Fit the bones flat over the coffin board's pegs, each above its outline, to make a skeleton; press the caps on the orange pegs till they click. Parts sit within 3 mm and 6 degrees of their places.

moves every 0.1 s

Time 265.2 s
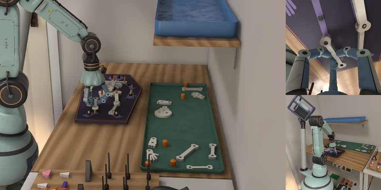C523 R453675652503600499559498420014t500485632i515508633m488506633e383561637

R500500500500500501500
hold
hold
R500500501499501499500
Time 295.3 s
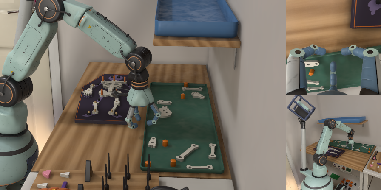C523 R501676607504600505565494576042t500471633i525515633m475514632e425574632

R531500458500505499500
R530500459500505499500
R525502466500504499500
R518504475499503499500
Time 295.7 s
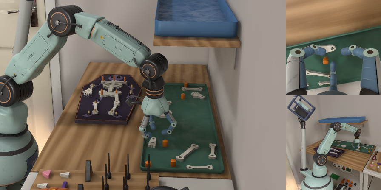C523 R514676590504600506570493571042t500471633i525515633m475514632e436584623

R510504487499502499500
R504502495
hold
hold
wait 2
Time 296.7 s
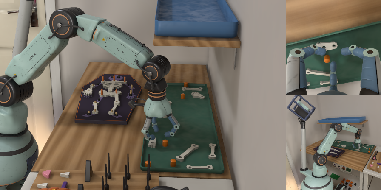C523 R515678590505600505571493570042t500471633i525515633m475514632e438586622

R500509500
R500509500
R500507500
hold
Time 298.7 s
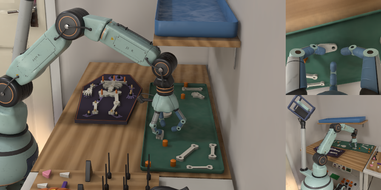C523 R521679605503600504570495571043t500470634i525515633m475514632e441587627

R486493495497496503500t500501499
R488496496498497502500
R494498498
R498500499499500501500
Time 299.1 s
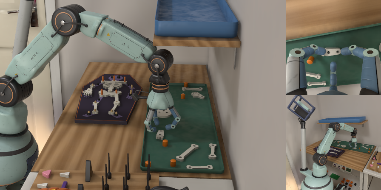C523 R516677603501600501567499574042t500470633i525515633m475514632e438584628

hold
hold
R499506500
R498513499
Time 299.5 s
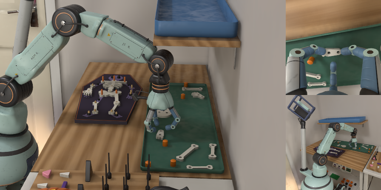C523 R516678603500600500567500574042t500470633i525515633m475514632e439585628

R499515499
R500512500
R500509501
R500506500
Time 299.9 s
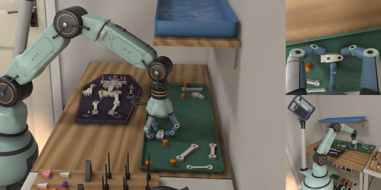C523 R516683603500600500567500574042t500471633i525515632m475514632e440586627

hold
hold
Rt500505500i496498500m504498500
hold
Rt500505500i496498500
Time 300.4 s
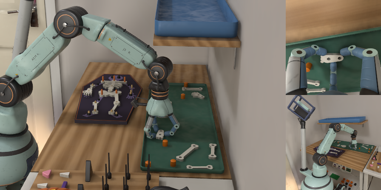C523 R516683603500600500567500574036t500474632i523513632m477513632e440586627

Ri497498501m503498501
Rt500502501i497498501m501499501
Rt500498501i501500501m499500501
Rt500500499i498499499m502499499
hold
Rt500502499m503498499
hold
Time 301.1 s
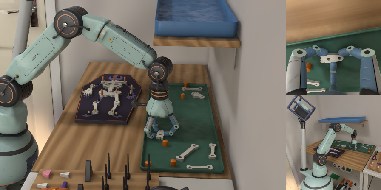C523 R516684603500600500567500574032t500476632i520512632m479512632e440586627

hold
R500498500
R499493501
R497488502500499500500
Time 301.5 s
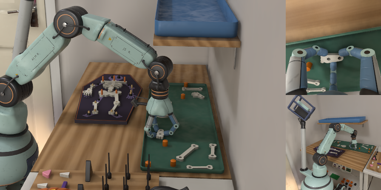C523 R516682603500600500568500574032t500476632i520512632m479512632e440586628

R494486505500496500500
R484488513500490500500
R474492522500483500500
R466495528500479501500
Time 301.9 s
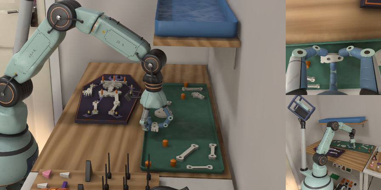C523 R509677609500600500556500583032t500476632i520512632m479512632e433579631

R464498530501478501500
R463499531501477501500
R463497530500477501500
R463493531500476501500
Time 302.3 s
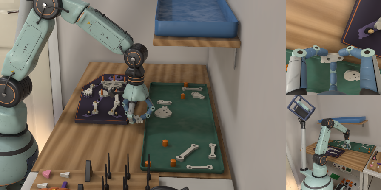C523 R492677622500600500524500597032t500476632i520512632m479512632e419570637

R463490530501477501500
R465493528501479501500
R468498526501481501500
R477502519500486501500
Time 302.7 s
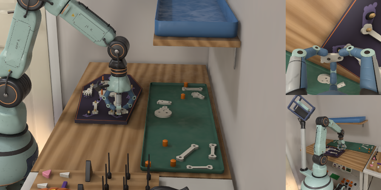C523 R477674634499600500492500600032t500476632i520512632m479512632e405565640

R485504513500490501500
R493503506
R499501501501499500500
hold
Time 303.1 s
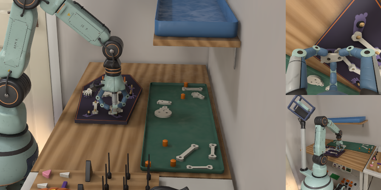C523 R473675637499600500482500598032t500476632i520512632m479512632e402564640

hold
R499501500500500501500
R498502501
R499503501
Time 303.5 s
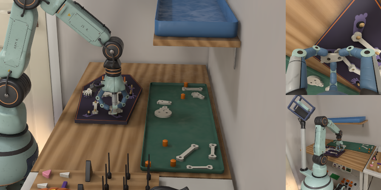C523 R472676638498600500482499598032t500476632i520512632m479512632e402564640

R500503500500501500500
R500506500
R500508500
R500506500
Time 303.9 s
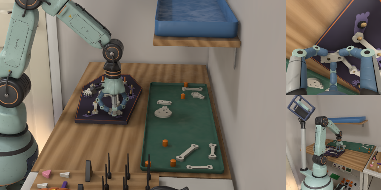C523 R472678638498600500483499599032t500476632i520512632m479512632e404564640

hold
hold
Rt500501500m502498499
Rt500501500i499500500m501499500
Rt500499500i501501500m499501500
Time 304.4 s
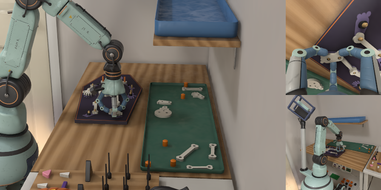C523 R472679638498600500483500599032t500476632i521512632m479512632e404564640

Rt500497500i502501500m498501500
Ri502501500m498501500
hold
R500499500i501501500
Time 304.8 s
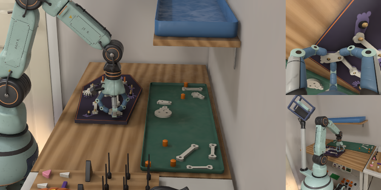C523 R472679638498600500483499599037t500473632i522513632m477513632e404564640

R500495500i501501500
R501491499
R507490495
R515491489500502500500
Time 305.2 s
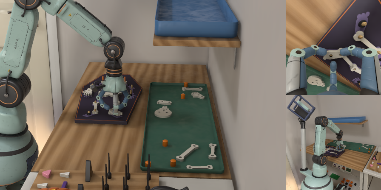C523 R474675636498600500484500599038t500473632i523514632m477513632e403564640

R528495481500503500500t500503500i497498499m503498499
R539500475500504500500i498498500m502499500
R544505471500505500500i498499499m502499499
R545507470500505499500t500499501i501500501m500500501
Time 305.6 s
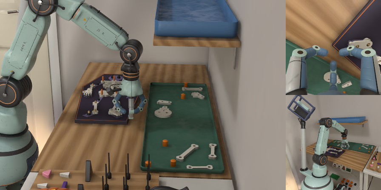C523 R491675625497600501490499600033t500476632i521512632m479512632e416569638

R545505470499505499500t500501499i498499499m502499499
R546502469499505499500t500499501i501501501m499500501
R545501470500505498500t500502499i497499499m502499499
R545501469500505498500t500500501i500500501m500500501
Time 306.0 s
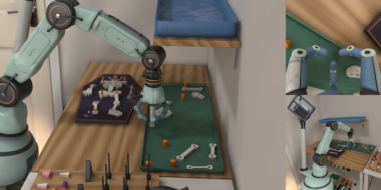C523 R512676612499600501498499600032t500476632i520512632m479512632e433579632

R545500470499505499500
R545500471499505499500
R543501471499505499500
R540501473500505499500
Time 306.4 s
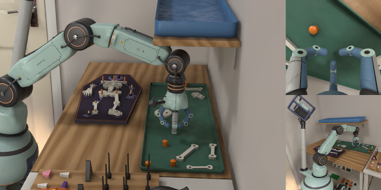C523 R531676599499600500506500600032t500476633i521512633m479512633e449596625

R532500479500504498500
R522500485
R511499493499501499500
R504500498
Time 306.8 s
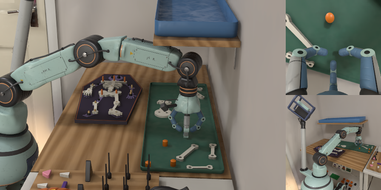C523 R539676593500600500509500600032t500476633i521512633m479512633e457610620

hold
hold
B500498500
B500492500
B501484500
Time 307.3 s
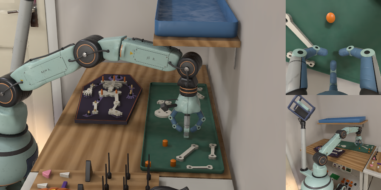C523 R539676593500600500509500600032t500476633i521512633m479512633e457610619

B501477500
B501473500
R500500500 B501470501
B501470501
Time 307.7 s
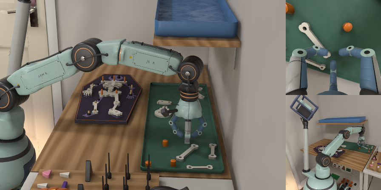C523 R539676581500600500509500600032t500476633i521512633m479512633e457610607

B501472500
B501477500
B501484500
B500492500
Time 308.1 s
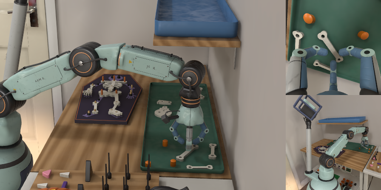C523 R539676570500600500509500600032t500476633i521512633m479512633e457610597

hold
hold
hold
hold
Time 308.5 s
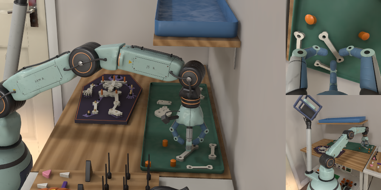C523 R539676570500600500509500600032t500476633i521512633m479512633e457610596

R500501499
R501504497
R502507495
R502509496
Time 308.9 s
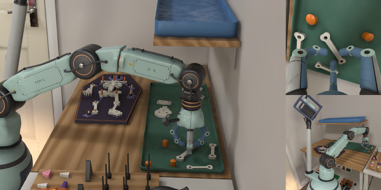C523 R540678569500600500509500600032t500476633i521512633m479512633e457611596

R501509499
R500511500
R500511500
R500509500
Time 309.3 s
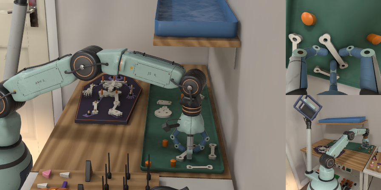C523 R540683569500600500509500600032t500476633i521512633m479512633e458613595

R500506500
hold
hold
Rt500505500i496498500m504498500
hold
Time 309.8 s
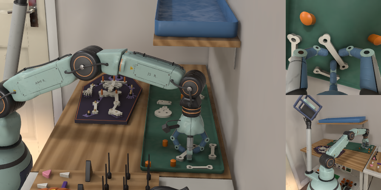C523 R540683569500600500509500600028t500478632i519511632m481511632e458613595

Ri496498500m504498500
Rt500503500i496498500m504498500
Rt500503500i496498500m504498500
Ri501500500m504498500
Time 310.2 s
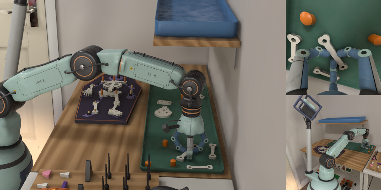C523 R540683569500600500509500600020t500482632i516509632m485509632e458613595

Rt500504500m499501500
hold
Rt500504500
Rt500499500i498499500m503499500
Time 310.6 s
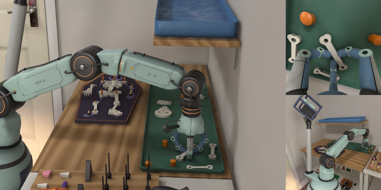C523 R540683569500600500509500600019t500486632i517510632m484509632e458613595

Rm504498499
hold
hold
R500498500
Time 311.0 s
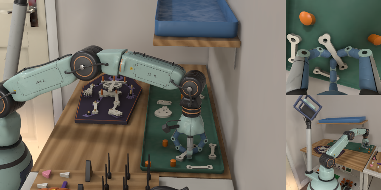C523 R540683569500600500509500600018t500484632i517510632m486507632e458613595

R499493501
R496488504500499500500i497499499m501501500
R492485510500498500500
R484485522500497500500
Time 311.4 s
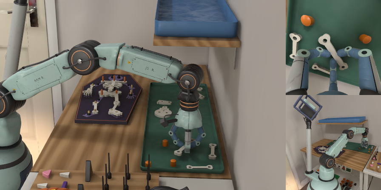C523 R537678572500600500507500600018t500484632i517510633m486507632e456608597

R475487532500496500500
R470492537500496500500
R468496541500495501500
R467499542500495501500t500501500i498499499m501500500
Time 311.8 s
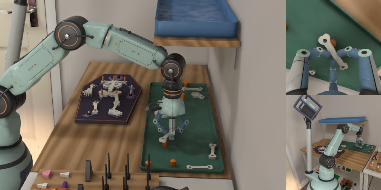C523 R524675589500600499500501600018t500484632i517510633m486508632e444590606

R467500542501495501500
R468499541501495501500
R468500541500495501500
R467500541500495500500
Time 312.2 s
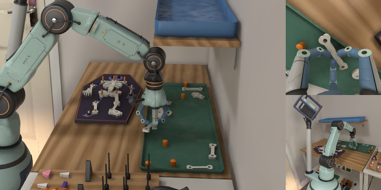C523 R509676607500600499492501600018t500484632i517510633m486507632e432578614

R468500541501495500500
R468499541501495501500
R468499541500495501500
R468497541500495501500
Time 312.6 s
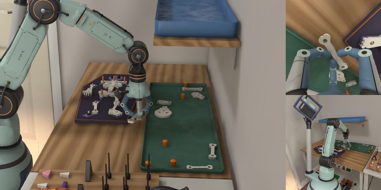C523 R495675625500600499484501599018t500484632i517510633m486507632e420571618

R467496541501495501500
R468497541501494501500m502500499
R469498541501495501500
R468499541500495500500
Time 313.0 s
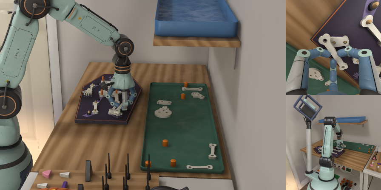C523 R480674643500600500476500597018t500484632i517510633m486507632e411567620

R468499541500495500500
R468499541501495501500
R469497541501495501500
R470494538501495501500
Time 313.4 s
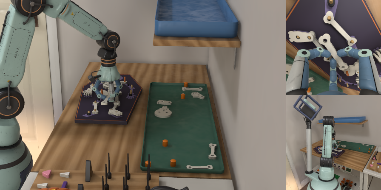C523 R466673661500600499469501595018t500484632i517510633m487507632e405565620

R472492535501495501500
R479495528
R486500519501498501500
R493502510
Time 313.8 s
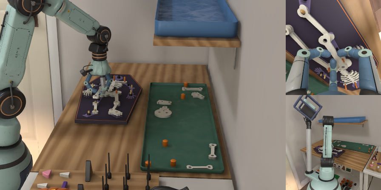C523 R457672672500600500464500593018t500484632i517510633m487507632e404564620

hold
R500500500500500500500
hold
hold
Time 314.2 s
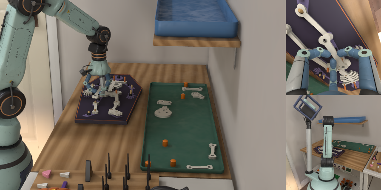C523 R457672672500600500464500593018t500484632i517510633m487507632e404564621

R500500502500502500500
R500499503499503499500
R500501502
R500503501
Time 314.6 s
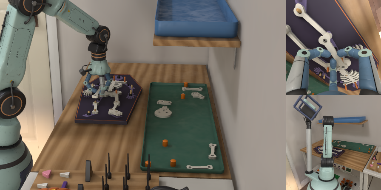C523 R457672673501600499467501594018t500484632i517510633m487507632e404564621

R500506500
R500507500
R500508500i498500499
R500509500
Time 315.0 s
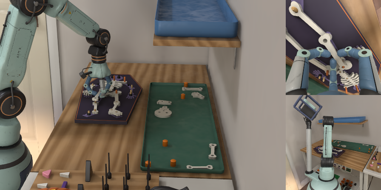C523 R457675673500600499467501594018t500484632i517510633m487507632e405565622

R500509500
R500508500i498499499
R500505500
hold
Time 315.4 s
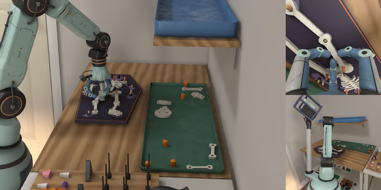C523 R457678673500600499467501594018t500484632i517510633m487507632e407565623

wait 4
R500500501
hold
Rm501501499
hold
hold
Ri499500500m501500500
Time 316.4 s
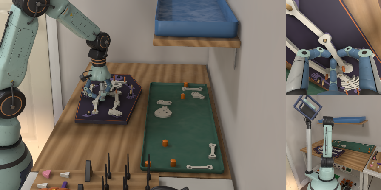C523 R457678673500600499467501594018t500484632i517510633m487508631e407565623

Ri499500500m500500501
Rt500498500i502501500m498501500
Rt500495500i504502500m496502500
Rt500492500i505503499m493504500
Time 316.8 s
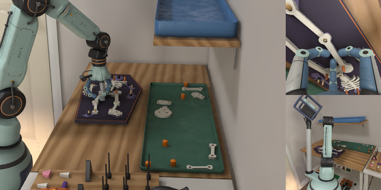C523 R457678673501600499467501594024t500481632i519511633m484509632e407565623

Rt500494500i503502500
Ri501500500
Ri499499500
R499497500
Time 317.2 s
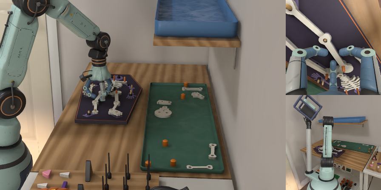C523 R457678673500600499467501594032t500476632i521512633m479511632e407565623

R499493500i499500500
R502489497
R505486493499501500500
R513489483499502499500t500501500i499499500m501500500
